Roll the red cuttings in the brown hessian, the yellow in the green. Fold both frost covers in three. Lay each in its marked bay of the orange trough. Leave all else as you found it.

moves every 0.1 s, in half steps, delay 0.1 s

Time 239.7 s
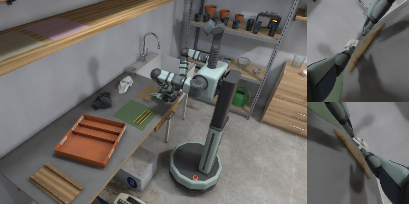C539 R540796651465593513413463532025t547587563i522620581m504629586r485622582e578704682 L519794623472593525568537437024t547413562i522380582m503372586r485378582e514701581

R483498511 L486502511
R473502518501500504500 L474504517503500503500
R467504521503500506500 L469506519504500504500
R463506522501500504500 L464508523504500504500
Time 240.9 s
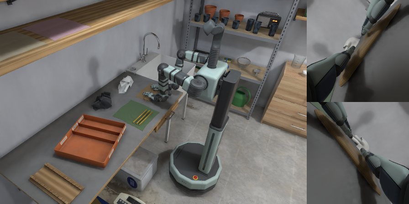C539 R521803663460590515415457532025t547587563i522620581m504629586r485622582e569701666 L500801636469591529566542438024t547413562i522380582m503372586r485378582e527699597

Le500504500
hold
hold
L501500499
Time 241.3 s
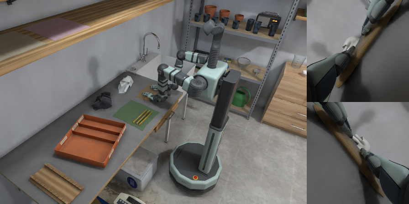C539 R520804664460590515415457531025t547587563i522620581m504629586r485622582e568702665 L499802636469591529566542438024t547413562i522380582m503372586r485378582e527700597

hold
L501500499
R501500501 L500500497
hold
hold
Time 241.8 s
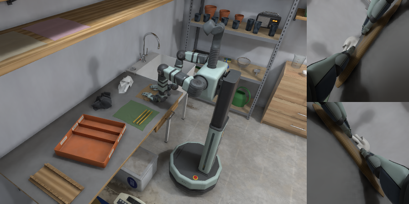C539 R520805664460590515415457532025t547587563i522620581m504629586r485622582e568702665 L499803636469591529566542438024t547413562i522380582m503372586r485378582e527701597

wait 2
R501500499 L501500499
R501502499 L501502499
R501504499 L503502500
L503502500
R501502499 L501502499
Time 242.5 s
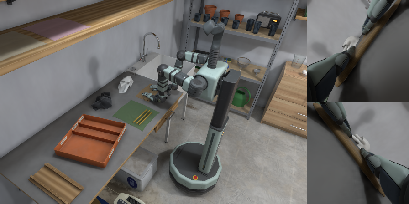C539 R519805664460590515415457532025t547587563i522620581m504629586r485622582e568703665 L499803636469591529566542438024t547413562i522380582m503372586r485378582e527701597

R501502499 L501502499
R503504497 L501502499
L501502499
R501502499 L501504499
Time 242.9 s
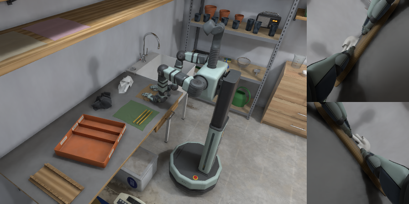C539 R520806664460590515415457532025t547587563i522620581m504629586r485622582e568704665 L498804636469591529566542438024t547413562i522380582m503372586r485378582e527702598

R500502500
R501504499
R503504500
hold
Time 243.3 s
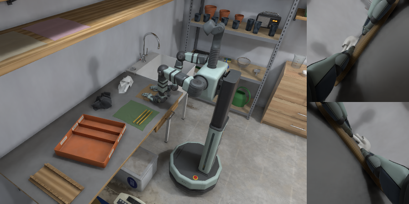C539 R520807664460590515415457532025t547587562i522620581m504629586r485622582e568705664 L498804636469590529566543438024t547412562i522380582m503372586r485378582e527703598

R501502499
Lt499501502
hold
hold
R506502497 L506502497
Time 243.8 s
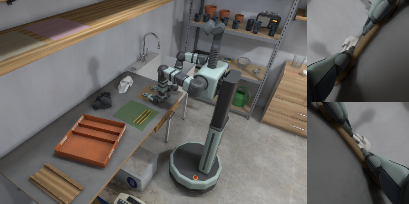C539 R520807664459590515416457532024t547588562i522620581m504629586r485622582e568705664 L498804636469590529566543438024t546412562i522380582m503372586r485378582e527703598

R510502493 L511500492
R514500492 L516500490t501501502
R516500490 L517500489
R516502490 L516500490
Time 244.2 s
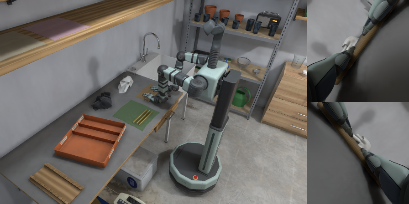C539 R522807663459590515416457532024t547588562i522620581m504629586r485622582e568705665 L501804635469590529566543438025t546413563i522380582m503372586r485378582e527703597

R517502489 L517500489
R517500489 L517500489
R517500489 L516500490t501501500
R516500490 L516500490
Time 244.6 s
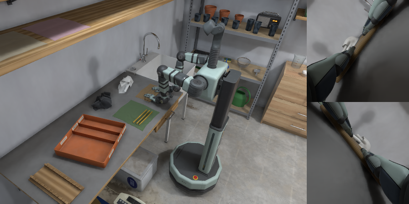C539 R525807660459590515415457532024t546588562i522620581m504629586r485622582e569705666 L504804633469590529566543438025t547413563i522380582m503372586r485378582e526703596

R516502490t500499501 L516500490
R517502489 L517500489t501500500
R517500489 L517500489
R516500490t501499502 L516500490
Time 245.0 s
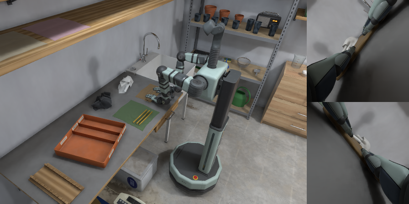C539 R528807659459590515416457532024t546588562i522620581m504629585r485622582e569706666 L507805631469591529566542438025t548413563i522380582m503372586r485378582e525703595

R516500490 L516500490t499500500
R516502490 L516500490
R517502489t501499501 L516500490t499500500i500501500
R516500490 L516500490i500501500
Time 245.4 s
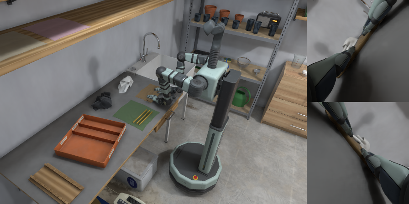C539 R531807657459590515416457532025t546588563i522621581m504629586r485622582e569707667 L510805629469590529566543438025t547413563i522379581m503372586r485378582e524705594

R516500490 L516500490
R516500490t502499501 L516500490
R517502489 L516500490i500500501
R517502489i501499501 L517500489
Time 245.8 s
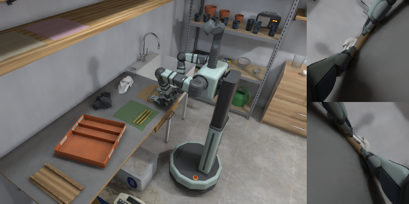C539 R534807655459590515416457532026t547587563i522621580m504629585r485622582e570708668 L513805627469591529566542438025t546413563i522379580m503372586r485378582e522706592

R516500490 L516500490
R516500490t499501499i501498503 L516500490
R516500490r501499501 L517500489i500502503
R516502490i501498503r501498501 L517500489
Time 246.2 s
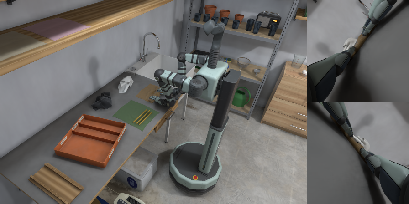C539 R538807653459590515416457531026t548587563i522622580m504629585r485623581e571710669 L517805625469590529566543438026t546413563i523378580m503372585r485378582e521708591

R516502488r501498502 L516500490i500503503
R516502488i500498503 L516500490i500503504
R516500490m500498502r500498502 L516502490i500503503r499502501
R513500493r500498502 L513502493
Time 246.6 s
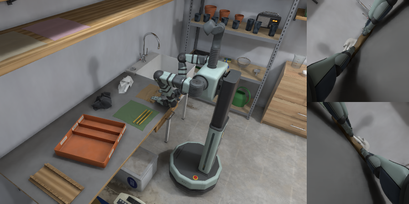C539 R541807651459590515416456532026t547587562i523621581m503630584r485622582e572712671 L520805623468590529566543438026t546413563i523379581m503371585r486377581e519710588

R507502496i500497503m500498503 L507502496m501500501r499502502
L503502497m501501502
Ri501498502 Lm501501502
Ri500495505 Li500503503r500502503
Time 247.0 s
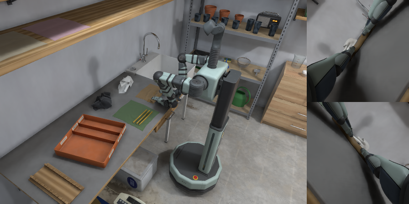C539 R542807650459590515416456531025t547587562i522620582m503629585r485621582e572712671 L521805622468590529566543438026t546413563i523379581m504370585r485378581e519711588

Ri501497501r500500501
Ri501498500m501499501 Lm501502502r500503503
R501502499 L501500499
R501492499m501498501r500499500 L501492499
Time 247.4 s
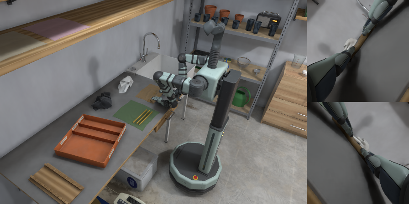C539 R542807650459590515416456531025t547587562i523620581m504629585r485622582e572712671 L521805622468590529566543438025t546413563i523380581m504371585r485378581e519711588

R499480499i500497503 L500482500
R499474499r500500499 L500476500r499501502
R501474499i499500501m500501499r500501499 L501474499i500499499m499499499r500499499
R503484500i499501500m499501499 L501482499i500498498
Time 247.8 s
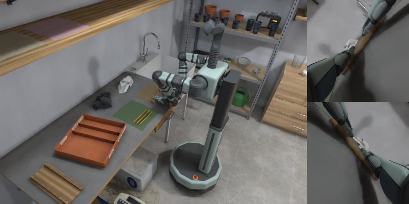C539 R542803650460590515415457532022t547587562i523617583m504627587r485621582e573710673 L521801622469591529566542438024t546413563i523382583m504372587r485380584e518708585

Lr500499498
Ri500501499
Ri500502499m500501500
hold
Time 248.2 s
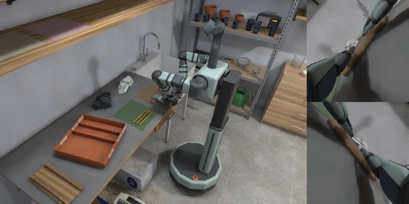C539 R542802650460590515415457532024t547587562i522619583m503628586r485621582e573708674 L521800622469591529566542438025t546413563i523380582m503371586r485379582e517707584

R501498499i500501499
Rm500499500
hold
hold
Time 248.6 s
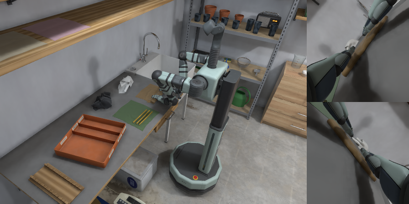C539 R542802650460590515415457532024t547587562i522620582m504628586r485621582e573708674 L521800622469591529566542438025t546413563i523380582m503371586r485379582e517707584

hold
hold
hold
hold
R499510499 L501510499503500503500
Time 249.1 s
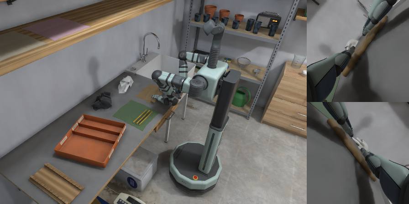C539 R542802650460590515415457532025t547587562i522620581m504629585r485621582e573708674 L521800622469591529566542438025t546413563i523380582m503371586r485379582e517707584

R497520500501500501500 L504520499
R499516499 L504514499
L501504499501500501500
hold
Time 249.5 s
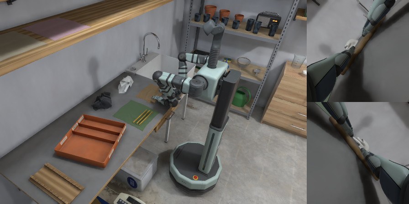C539 R541805650459590515416456531025t547587562i522620581m504629585r485621582e572710672 L521803622468590530566544439025t546413563i523380582m503371586r485379582e518709586

hold
hold
hold
L503498500
hold
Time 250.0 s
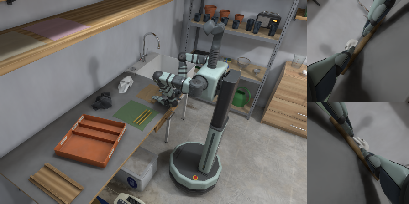C539 R541805650459590515416456531025t547587562i522620581m504629585r485621582e572711672 L521803622468590530565544439025t546413563i523380582m503371586r485379582e518710587

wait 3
R501500499 L501500499
R501502499 L501502499
R501502499
R501502499 L503502500
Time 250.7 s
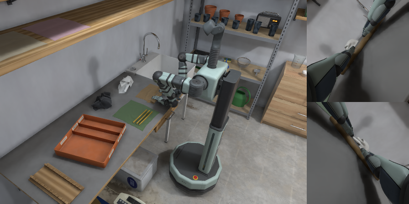C539 R541805650459590515416456531025t547587562i522620581m504629585r485621582e572711672 L521803622468590530565544439025t546413563i523380582m503371586r485379582e518710587

R501502499
R501502499
R501502499 L501500499
R501502499 L501502499
